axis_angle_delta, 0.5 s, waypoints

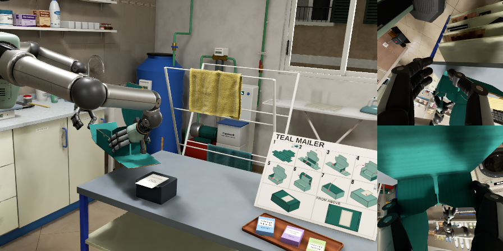R 515 -240 165, -4 77 -64, -100 0 5, 126, tips 0 -88 137, 23 68 147, 0 78 144, -23 77 145. L 453 127 162, -19 -57 -80, 97 0 -24, 29, tips 0 24 145, 23 -23 147, 0 -23 147, -23 -23 146. Base. Camera -136 -1611 639, 55 80 -25, 83 -56 5

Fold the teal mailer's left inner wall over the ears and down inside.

right position: 0.4 0.7 -0.1; rotation: 0.15 0.34 0.93 0.7; thumb: 0.0 1.7 0.9; index: 0.0 -1.0 0.2; middle: 0.0 -0.9 0.4; ring: 0.0 -1.9 0.6
left position: 0.5 0.5 -0.3; rotation: -0.69 0.40 -0.60 0.3; gripper: 3.2; thumb: 0.0 0.1 0.1; index: 0.0 0.1 -0.1; middle: 0.0 0.1 -0.1; ring: 0.0 0.0 0.0
base: -1.8 -2.8 1.7
